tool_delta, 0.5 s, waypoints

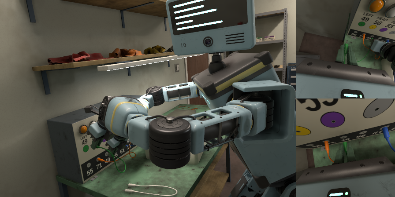R -238 475 1001, -48 82 31, 56 1 83, 10. L -244 329 785, -51 79 34, 56 0 83, 11. Base. Camera 560, -2 20 98, 99 10 0

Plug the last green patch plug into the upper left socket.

R510499507500500500490 L500500500500500500489
